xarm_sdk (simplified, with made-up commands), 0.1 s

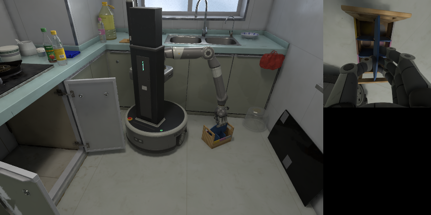R 224 -550 202, -6 -9 -99, -54 -84 11, 0, tips 0 -13 175, 30 10 177, 0 9 178, -30 9 178. Base. Camera -1214 -765 1253, 73 42 -54, 50 -87 0
arm.set_servo_cartesian([224.0, -550.2, 201.7, 173.6, 0.2, -32.7])
arm.set_gripper_position(0)
arm.move_thumb(0.0, -12.9, 175.1)
arm.move_index(30.3, 9.8, 177.5)
arm.move_middle(0.0, 9.1, 178.0)
arm.move_ring(-30.3, 8.6, 178.3)
base.move(0.0, 0.0, 0.0)

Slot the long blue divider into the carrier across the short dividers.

arm.set_servo_cartesian([224.0, -550.3, 178.5, 173.5, 0.1, -32.7])
arm.move_thumb(0.0, 10.5, 162.8)
arm.move_index(30.3, -3.1, 171.5)
arm.move_middle(0.0, -3.6, 172.3)
arm.move_ring(-30.3, -5.0, 172.5)
